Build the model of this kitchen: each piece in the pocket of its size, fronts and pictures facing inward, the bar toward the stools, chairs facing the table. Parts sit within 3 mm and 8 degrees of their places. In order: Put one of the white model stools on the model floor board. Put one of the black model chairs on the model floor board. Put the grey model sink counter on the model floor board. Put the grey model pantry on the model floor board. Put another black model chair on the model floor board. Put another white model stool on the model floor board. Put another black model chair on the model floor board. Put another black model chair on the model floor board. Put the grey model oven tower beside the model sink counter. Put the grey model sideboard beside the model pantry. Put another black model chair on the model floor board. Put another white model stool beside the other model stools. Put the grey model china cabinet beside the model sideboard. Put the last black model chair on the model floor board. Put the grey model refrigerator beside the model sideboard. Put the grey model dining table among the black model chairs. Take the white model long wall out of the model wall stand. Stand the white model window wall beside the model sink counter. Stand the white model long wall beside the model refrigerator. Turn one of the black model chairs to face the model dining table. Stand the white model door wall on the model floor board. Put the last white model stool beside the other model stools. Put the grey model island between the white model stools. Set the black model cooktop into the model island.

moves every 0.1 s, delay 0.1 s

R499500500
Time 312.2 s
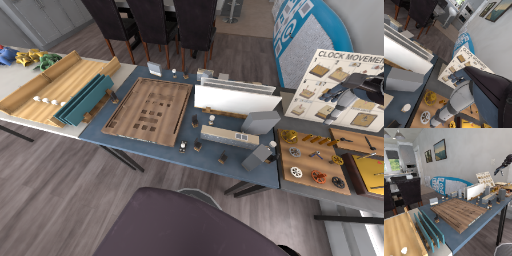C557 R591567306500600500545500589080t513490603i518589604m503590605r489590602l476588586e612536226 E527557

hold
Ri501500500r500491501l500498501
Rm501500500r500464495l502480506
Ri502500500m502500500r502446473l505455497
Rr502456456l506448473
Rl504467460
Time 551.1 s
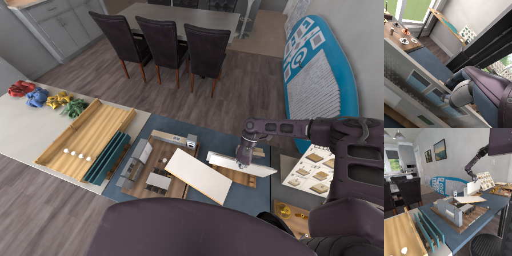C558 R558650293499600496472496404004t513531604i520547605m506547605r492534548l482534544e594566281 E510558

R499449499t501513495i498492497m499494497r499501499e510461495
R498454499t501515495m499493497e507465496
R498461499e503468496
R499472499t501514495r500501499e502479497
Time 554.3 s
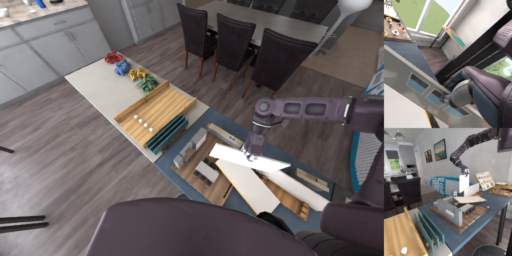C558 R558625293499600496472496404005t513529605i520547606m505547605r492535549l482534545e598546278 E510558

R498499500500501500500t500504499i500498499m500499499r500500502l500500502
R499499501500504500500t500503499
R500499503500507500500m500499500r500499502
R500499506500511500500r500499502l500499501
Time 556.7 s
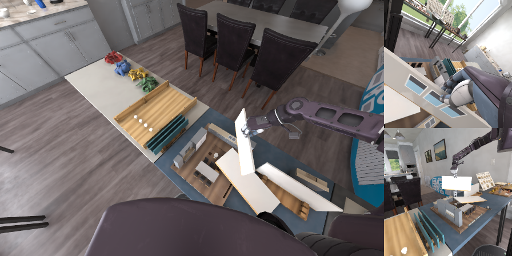C558 R561625317496600502401496511005t513529605i520547606m506548606r492534553l482533548e608551263 E510558

R500499510501519500500t500503499
R500499511501519500500r500500501
R500499511501519500500t500502499l500500501e503500496
R500499510500519500500e501499498
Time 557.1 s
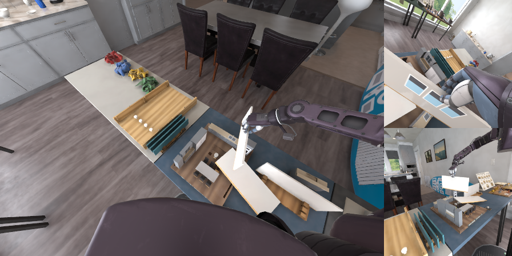C558 R562625322497600504408495539005t513529605i520547606m506548606r492534553l482533548e609549261 E510558

R500498510500519500500t501504499e501498499
R500498510501518499500t501508498i500497499m499498499l501500500e501499499
R500500510501518499500t500501500i500502500m500501500r500500502l500500501e500498500
R500500511500519500500e499499503
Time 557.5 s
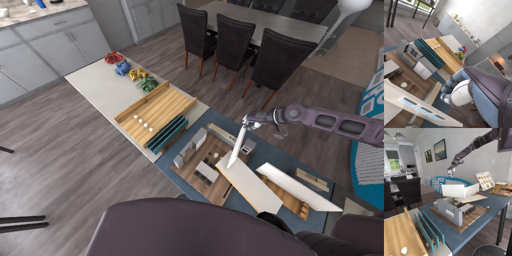C558 R563624327499600505422496562000t513534603i520545605m505546605r492534554l482533549e609549261 E510558

R499500511500520500500l500500501e500502502
R499500510500520500500r500499501e500504502
R500500510500519500500
R501499511500519500500
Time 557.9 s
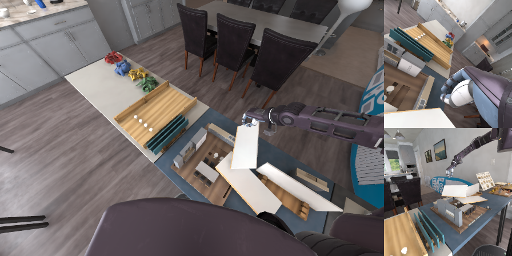C558 R563625332500600505443496582003t513532604i520547605m506547605r492534556l482533550e609549262 E510558

R501499511501520499500
R500499511501520499500
R500499512501519500500
R500499512500519500500
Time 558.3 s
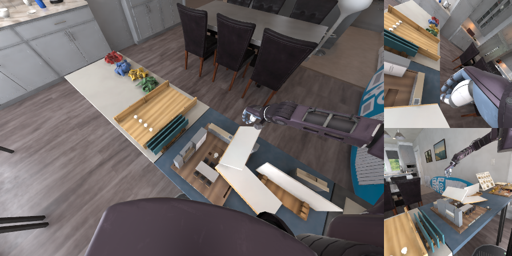C558 R564624337502600505468496595003t513532604i520547605m506547605r492533556l482533550e608554263 E510558

R500500511500520499500
R500500511500519499500
R500499511501519499500
R500499511501519500500e490503515
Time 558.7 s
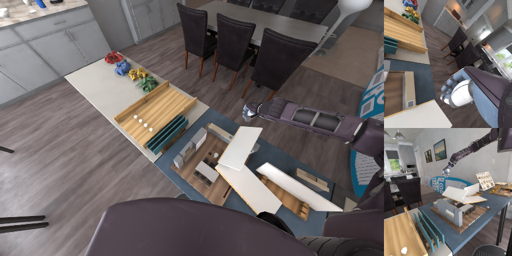C558 R565625342504600504496496600003t513532604i520547605m506547605r492533556l482533550e605558267 E510558

R500500510500519500500
R500499511500519499500
R500500511500519499500
R500499511500519499500e486500518
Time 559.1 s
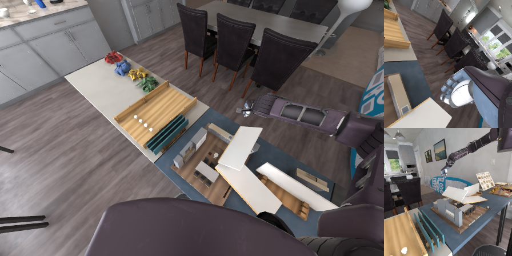C558 R565625346505600503524496597003t513532604i520547605m506547605r492533556l482533550e601559273 E510558

R500500510500519499500e486499517
R500501510500518500500e485501517
R500504509500516500500e486505514
R500507508500514499500
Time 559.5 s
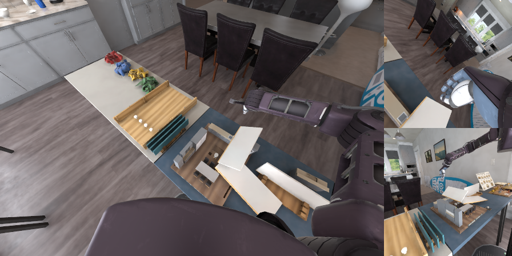C558 R566625351506600501549496587003t513532604i520547605m506547605r492533556l482533550e595559281 E510558

R499511506500511499500
R499513503500507500500
R499511501
R499506500
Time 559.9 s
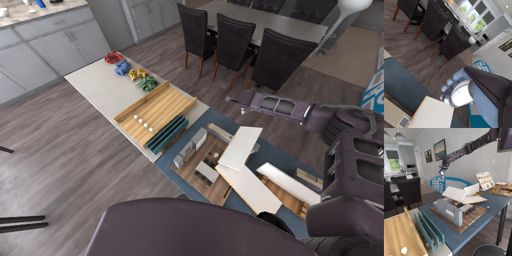C558 R566630353506600500561496579003t513532604i520547605m506547605r492533556l482533550e590563285 E510558

R499501499500500499500
hold
hold
hold
R508497490t500495500i500504500m500504500
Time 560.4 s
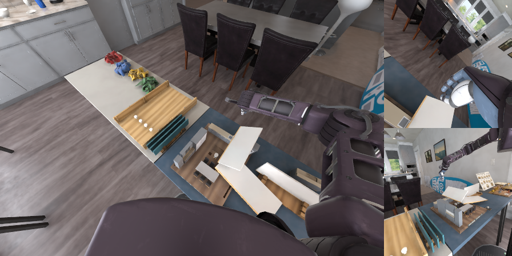C558 R566631354507600500561496579003t513532604i520547605m506547605r492533556l482533550e590564285 E510558

R519496479501500501500t500491500i500508500m500508500
R531494468501499501500
R538493461e535490459
R540492459500498501500e534487454
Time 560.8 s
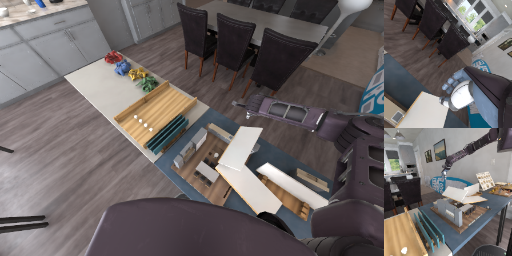C558 R574630346506600501561496579016t513525604i520554605m506554605r492533556l482533550e598563277 E510558

R540492458e531489449
R540491458501499501500e527490445
R541492458501499501500e522489444
R541492458500498501500
